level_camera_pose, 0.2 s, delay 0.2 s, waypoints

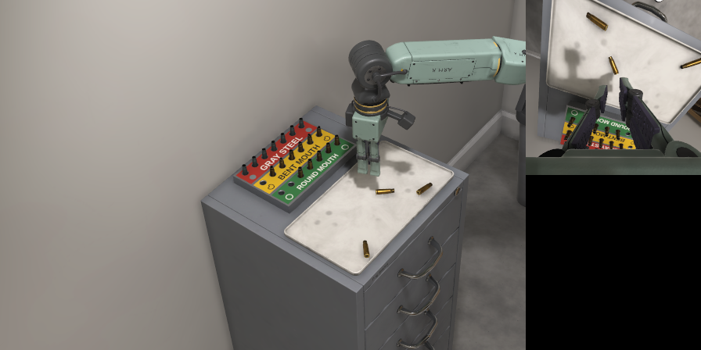R 105 1132 1225, -1 100 0, -35 0 -94, 19. Base. Camera 1998, -7 68 73, 99 10 0
R526783556499600500465500406019 B500500500

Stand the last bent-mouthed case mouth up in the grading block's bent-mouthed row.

R537786554500600500502500400019
